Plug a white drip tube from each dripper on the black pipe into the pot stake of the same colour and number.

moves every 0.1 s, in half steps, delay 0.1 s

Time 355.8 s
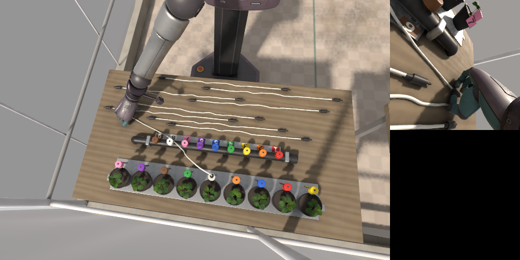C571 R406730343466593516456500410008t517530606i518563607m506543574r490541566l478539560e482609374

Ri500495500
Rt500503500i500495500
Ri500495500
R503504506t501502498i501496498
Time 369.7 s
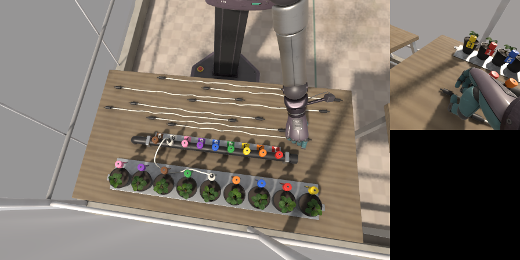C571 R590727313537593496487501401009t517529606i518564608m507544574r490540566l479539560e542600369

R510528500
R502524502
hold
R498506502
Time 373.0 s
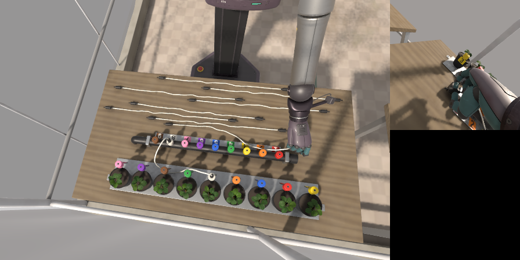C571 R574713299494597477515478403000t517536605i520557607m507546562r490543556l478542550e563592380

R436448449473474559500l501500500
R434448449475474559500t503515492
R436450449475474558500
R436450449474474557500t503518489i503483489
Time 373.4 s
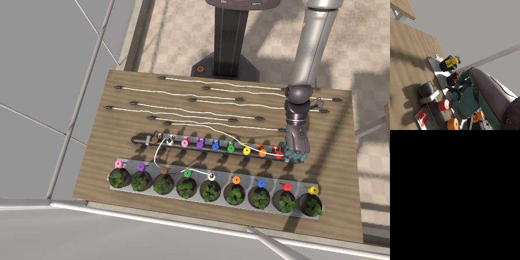C571 R562704288467585459538473412000t518536605i519557607m507546562r490543556l478542551e570594384

R436450449472474557500t503515492i503486492
R434450449472474557500
R436454451472474557500t503518489i504483489
R436458453472474557500t501514492i503487492r500500499
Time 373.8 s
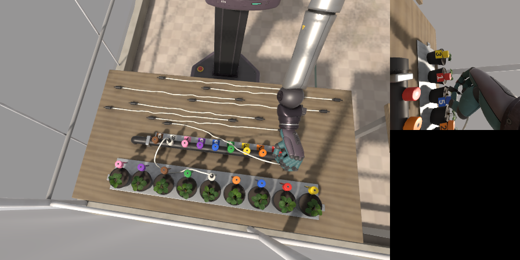C571 R550695278449562441560477424000t519536605i519557607m507546562r490543556l478542550e573600384

R440470454476476554500i503486491
R445486456479480548500
R456504460483484537500t501513493i503487492
R467520471486488526500
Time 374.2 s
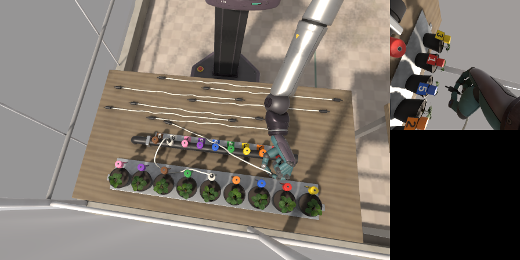C571 R540689269443536426576489436001t519536605i519557607m507546562r490543555l478542550e573610381

R479522481490492516500
hold
R494504499498498502500
hold
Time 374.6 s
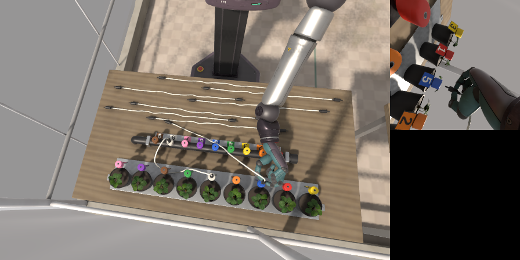C571 R537692265443526422579493440001t519536605i519557607m507546562r490543555l478542550e572616379

hold
hold
hold
hold
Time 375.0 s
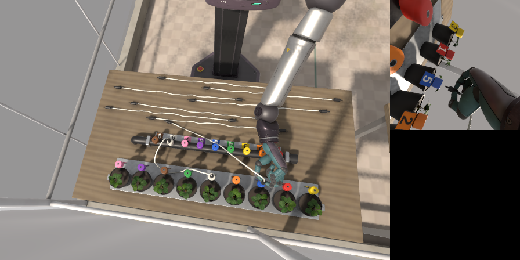C571 R536692266444526422580493440001t519536605i519557607m507546562r490543555l478542550e572616379

hold
hold
hold
hold
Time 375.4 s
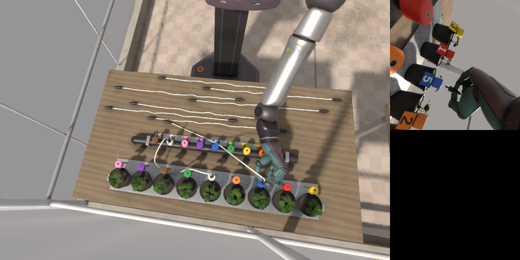C571 R536692266444526422580493440001t519536605i519557607m507546562r490543555l478542550e572616379

hold
hold
hold
hold
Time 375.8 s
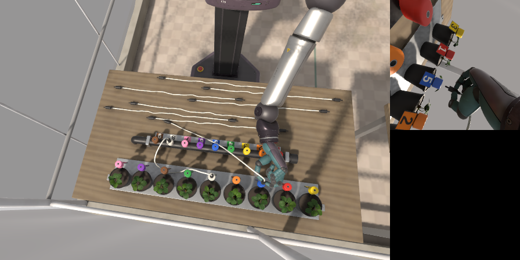C571 R536692266444526422580493440001t519536605i519557607m507546562r490543555l478542550e572616379

hold
hold
hold
hold
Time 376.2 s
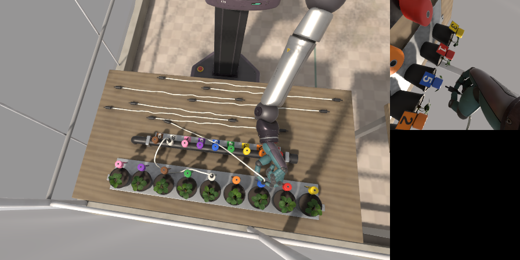C571 R536692266444526422580493440001t519536605i519557607m507546562r490543555l478542550e572616379

hold
hold
hold
hold
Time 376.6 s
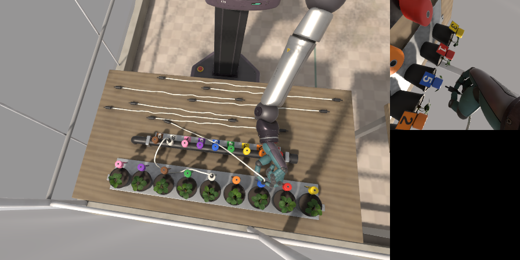C571 R536692266444526422580493440001t519536605i519557607m507546562r490543555l478542550e572616379

hold
hold
hold
R498500502504500501500
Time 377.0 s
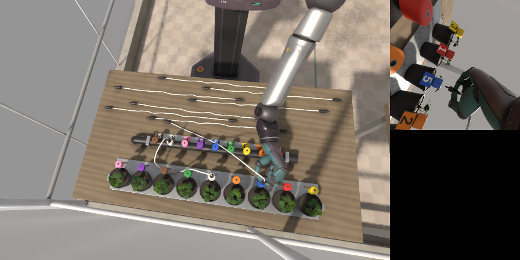C571 R536692266444526422580493440001t519536605i519557607m507546562r490543555l478542550e572616379

R500500500510500500500
R500502500516500502500
R500504500520500501500
R500504500520500501500
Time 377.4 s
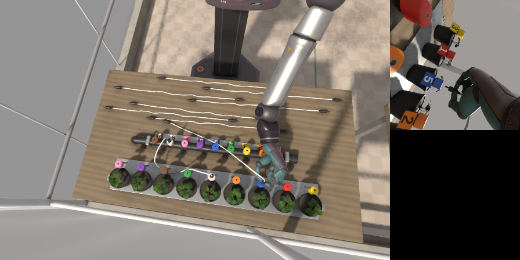C571 R537693265443531424580497440001t519536605i519557607m507546562r490543555l478542550e571613378

R500506500516500502500
R500506500510500500500
R498510502
R498510502
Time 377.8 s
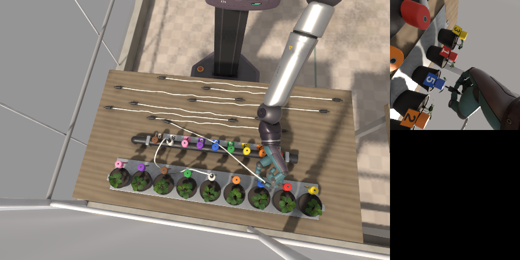C571 R537695265443537427580503440001t519536605i519557607m507546562r490543555l478542550e569611378

R498510502
R498510502t500512493
R499510504t500514492i503485490
R499510504t502517491i504482488
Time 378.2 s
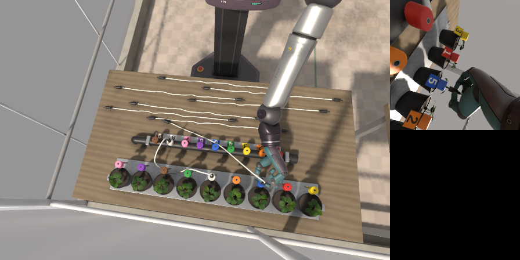C571 R537696265443537427580503440001t517536605i519557607m507546562r490543555l478542550e569612377

Rt503520488i505480485
Rt504523485i505478482
Rt504525483i506476480
Rt505528480i507474477
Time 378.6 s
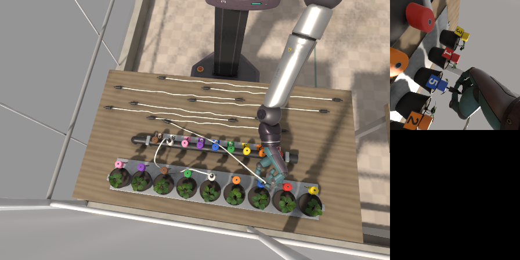C571 R537697265443537427580503440000t517536605i519557607m507546562r490543555l478542550e569613377

R497506505
R497508505500500498500t505527480
R495510507497500494500
R495516507495500493500
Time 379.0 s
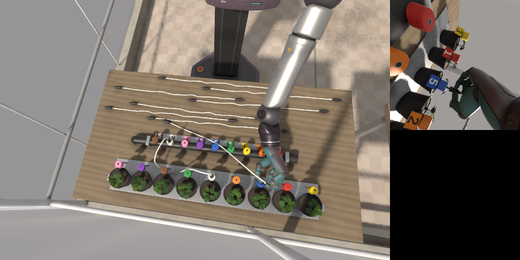C571 R537697265444538426580502440000t517537605i518557607m507546562r490543555l478542550e568613377

R493522507493498491500
R491528507493488491500
R491532507495474491500
R489532508497462494500
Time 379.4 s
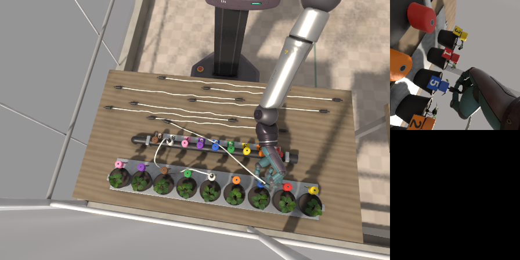C571 R537698265449537423582495443000t515538605i518558607m507546562r490543555l478542550e565615375

R489532508499456496500
R489532506502454498500
R489530506502456500500
R491530505502468502500
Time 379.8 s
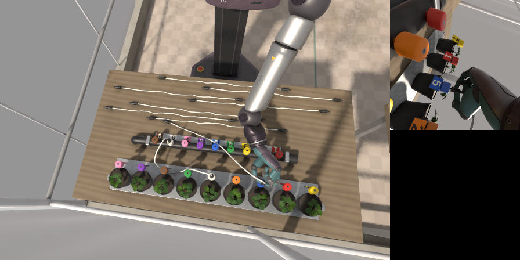C571 R537699265471537412594491466000t512539604i518559607m507546562r490543555l478542550e556617370

R491526505502484502500
hold
hold
hold
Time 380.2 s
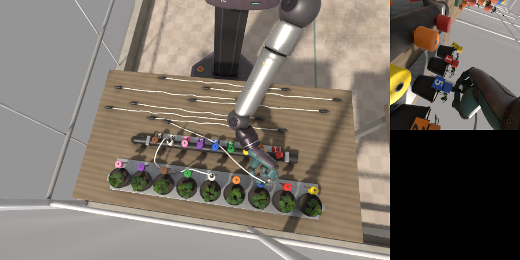C571 R537700265480537409597491475000t512539603i518559607m507546562r490543555l478542550e554618369

R494514503
R496506503
R498498502
R498492502
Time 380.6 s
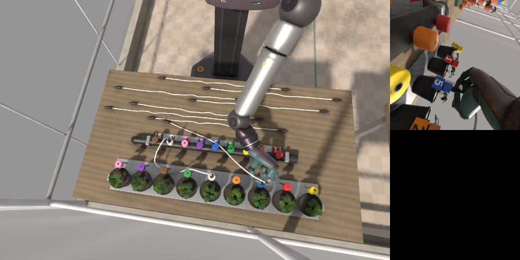C571 R538700265480538409596491475000t513539603i518559607m507546562r490543555l478542550e554617369

R498492502
R498492502
Rt507524482i506473480
Rt506520486i505476484
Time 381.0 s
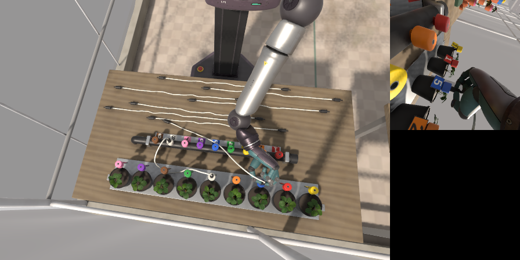C571 R538699265480538410597492475000t515538604i519559607m507546562r490543555l478542550e554616369

Rt506521485i506475483
Rt505518489i504479487
R498498502t501507496i501492496
Rt500500499i500501500
R498500500t500498500i500503500
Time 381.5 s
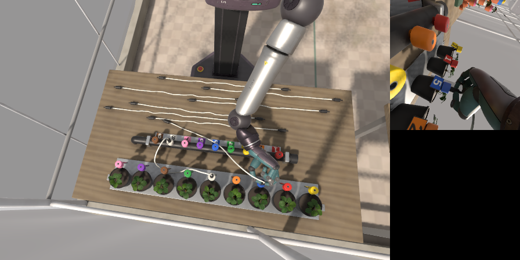C571 R538699265480537409597492475000t515537605i518558608m507546562r490543555l478542550e555616369

Rt500496501i500505499
Rt501493501i499506499m500499505r500498504l500498504
Rt502492502i499505500m500499506r500499503l500499503
Rt502496501i499501501m500498508r500498507l501498506
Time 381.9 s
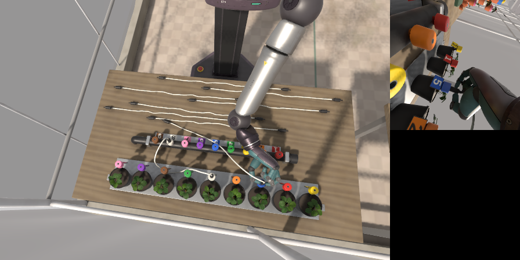C571 R538699264480537409597492475008t515531605i518565607m507545565r490542557l478541552e554616369

Rt502500501m499499507r500499504l501499503
Rl501498503
R500496512m500500503r500500502l500499502
R505490530m500500502l500500502
